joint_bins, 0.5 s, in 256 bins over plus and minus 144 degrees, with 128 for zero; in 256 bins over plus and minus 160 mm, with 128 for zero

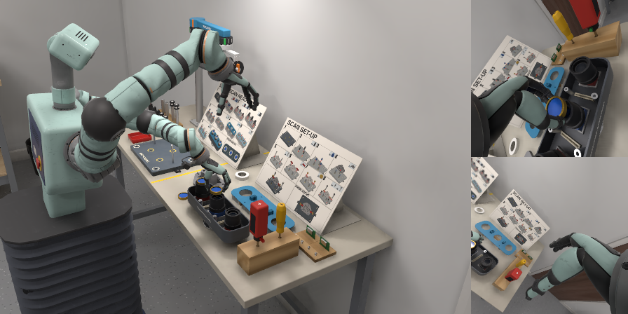R joints 30 132 1 96 152 -87 40, 391 -405 1324, 0 1 -100, 100 0 0, 81, tips 13 -10 103, 18 89 104, 3 90 105. L joints 76 4 -64 83 63 -94 87, 449 -182 945, 0 0 -100, -87 50 0, 37, tips 13 -12 105, 17 -62 105, 4 -61 105. Torso joints 270. Base. Camera -169 -1354 1746, 45 77 -46, 86 -50 1

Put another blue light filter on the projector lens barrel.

128 128 128 128 128 128 128 255 128 128 128 128 128 128 128 128 128 128 128 127 127 128 129 128 71 128 128 128 128 128 128 128 128 128 128 128 128 128
